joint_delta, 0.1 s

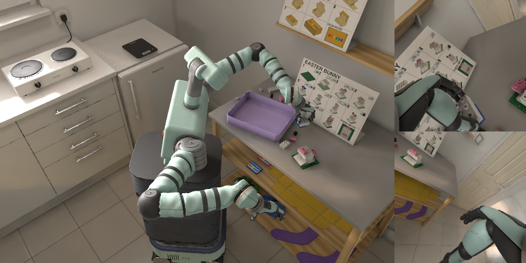R joints 106 135 -92 132 115 -59 26, 379 -420 212, 0 0 -100, 99 17 0, 81, tips 13 -10 103, 18 89 104, 3 90 105. L joints 111 58 -97 101 90 -86 120, 603 171 149, 0 0 -100, -93 -36 0, 42, tips 13 -4 105, 18 -58 105, 4 -59 105. Torso joints 176. Base. Camera 245 -1100 1298, -10 71 -70, 99 9 -5

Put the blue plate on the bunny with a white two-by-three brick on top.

R500500499500500500499500t500500500i500500500m500500500 L501487501491503496505485t502472497i499517495m500510497 B500500500
